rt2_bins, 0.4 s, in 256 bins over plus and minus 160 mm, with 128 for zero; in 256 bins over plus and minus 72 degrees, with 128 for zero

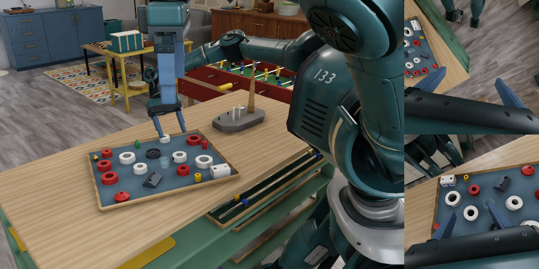R 473 -356 107, -36 57 -74, 85 53 0, 72. L 383 163 452, 0 0 -100, 0 100 0, 110. Base. Camera 308 679 622, 6 -89 -45, -100 -6 -1

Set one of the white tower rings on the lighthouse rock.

0 135 117 118 131 130 124 88 128 128 128 128 128 128 0 128 128 128
